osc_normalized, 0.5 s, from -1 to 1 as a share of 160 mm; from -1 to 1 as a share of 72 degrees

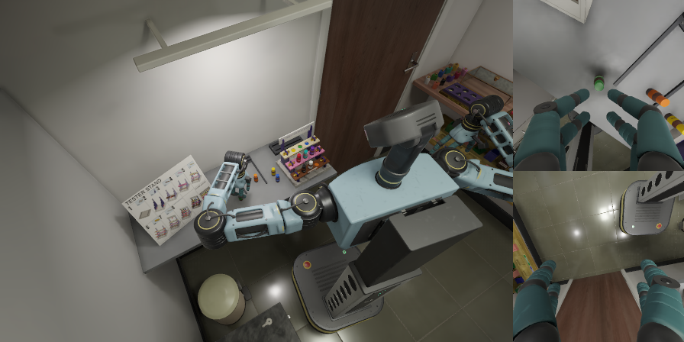R 193 -452 215, 0 0 -100, 2 100 0, 112, tips 19 -66 131, 19 66 131, -19 66 131, -19 -66 131. L 375 381 86, 0 0 -100, 78 -62 0, 23, tips 19 20 131, 19 -20 131, -19 -20 131, -19 20 131. Base. Camera -241 421 1061, 58 -11 -81, -29 -95 -8

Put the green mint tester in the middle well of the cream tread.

[0.000, 0.000, 0.000, 0.000, 0.000, 0.000, -1.00, 0.000, 0.000, 0.000, 0.000, 0.000, 0.000, 0.000, 0.000, 0.000, 0.000, 0.000, 0.000, 0.002, -0.001, -0.166, 0.002, -0.006, 0.007, 0.58, 0.000, 0.000, 0.000, 0.000, 0.000, 0.000, 0.000, 0.000, 0.000, 0.000, 0.000, 0.000, 0.000, 0.000, 0.000]
